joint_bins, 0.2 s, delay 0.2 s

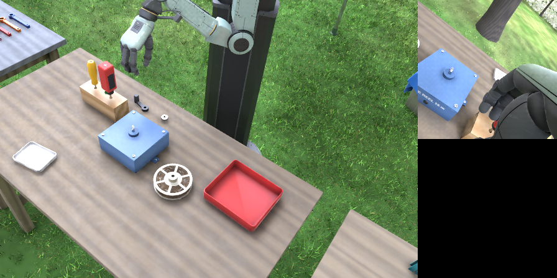R joints 73 -7 134 27 -98 -37, 287 -305 214, 1 -1 -100, 91 -41 1, 39, tips 20 27 149, 31 85 150, 8 86 150, -14 49 80. Torso joints 783. Camera 1288 113 1021, -67 -10 -74, -22 97 7

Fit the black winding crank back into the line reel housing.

128 121 106 129 153 115 88 128 128 128 128 128 128 128 128 128 128 128 128 128
